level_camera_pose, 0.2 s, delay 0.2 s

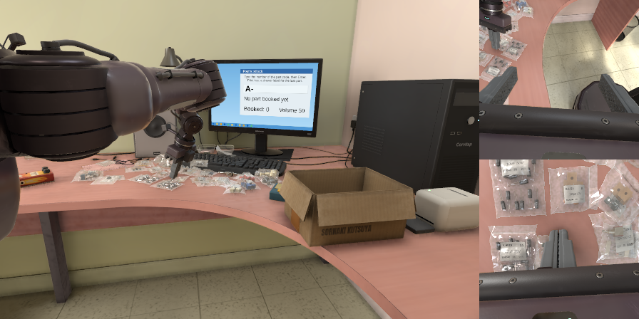R -231 305 902, -35 93 15, 38 0 92, 0. L -496 45 703, 80 58 -12, -11 -6 -99, 110. Camera 321, 0 26 96, 100 -1 0
R442576476465593515538500592000 L376511426580558488489494401110

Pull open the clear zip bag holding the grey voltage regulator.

R443577475466593515538500592004
